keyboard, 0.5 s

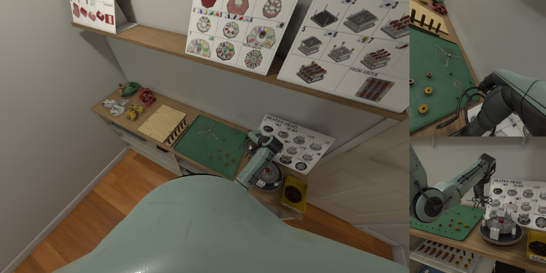R 301 774 457, 11 99 6, -16 -5 99, 107, tips 20 -9 149, 26 116 150, 5 119 150, -16 117 146. Base. Camera 1807, 0 83 56, 100 0 0

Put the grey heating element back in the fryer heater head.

> d54 f2 s92 e2 x15 thumb -1 -1 0
